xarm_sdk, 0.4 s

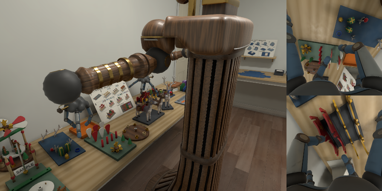R 693 -413 116, 13 1 -99, -43 90 -5, 86, tips 0 -53 179, 146 0 157, 0 52 179, -146 0 157. L 483 458 193, 1 -3 -100, 57 82 -2, 44, tips 0 32 179, 146 0 157, 0 -32 179, -146 0 157. Base. Camera -368 931 711, 58 -74 -35, -79 -61 -2
right.set_servo_cartesian([693.0, -413.3, 115.8, -177.1, 7.1, -154.2])
right.set_gripper_position(374)
right.move_thumb(0.0, -53.1, 178.8)
right.move_index(146.2, 0.0, 157.1)
right.move_middle(0.0, 52.4, 178.8)
right.move_ring(-146.1, 0.0, 157.2)
left.set_servo_cartesian([483.5, 458.2, 193.1, -178.8, 1.6, 145.3])
left.set_gripper_position(191)
left.move_thumb(0.0, 31.9, 179.0)
left.move_index(146.0, 0.0, 157.4)
left.move_middle(0.0, -31.6, 178.6)
left.move_ring(-146.1, 0.0, 157.3)
base.move(0.0, 0.0, 0.0)

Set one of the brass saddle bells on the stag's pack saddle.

right.set_servo_cartesian([693.1, -413.4, 115.6, -177.0, 7.1, -154.2])
right.set_gripper_position(377)
right.move_index(146.2, 0.0, 157.0)
right.move_middle(0.0, 52.8, 178.9)
right.move_ring(-146.2, 0.0, 157.0)
left.set_servo_cartesian([496.3, 546.2, 169.6, -179.7, 0.3, 157.8])
left.set_gripper_position(192)
left.move_thumb(0.0, 32.2, 178.8)
left.move_index(146.8, 0.0, 157.1)
left.move_middle(0.0, -32.1, 178.6)
left.move_ring(-146.8, 0.0, 157.0)
base.move(-0.1, 0.0, 0.0)
